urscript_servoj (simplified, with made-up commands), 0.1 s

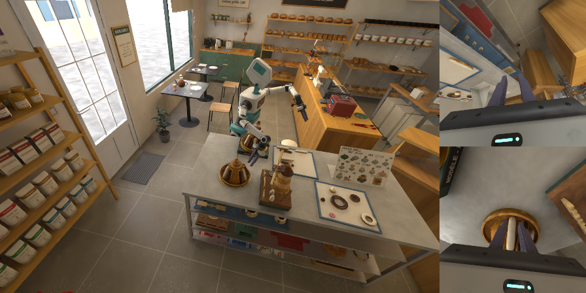R joints 114 69 -124 53 -96 93 -74, 388 -712 101, -23 -28 -93, 82 -57 -3, 31. L joints 109 32 -97 94 -107 71 -120, 633 119 221, 63 -7 -78, 10 100 0, 31. Torso joints 373. Base. Camera 724 -1824 1202, -39 66 -64, 84 54 5
right: servoj([1.9884, 1.2072, -2.1629, 0.9295, -1.6794, 1.6294, -1.2952])
right: rq_move(193)
left: servoj([1.9049, 0.5582, -1.6954, 1.6340, -1.8656, 1.2318, -2.0857])
left: rq_move(193)
set_torso([0.373])
set_base([0.000, 0.000, 0.0000])

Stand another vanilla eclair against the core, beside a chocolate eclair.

right: servoj([1.9693, 1.2099, -2.0851, 0.9794, -1.5591, 1.6204, -1.1462])
right: rq_move(179)
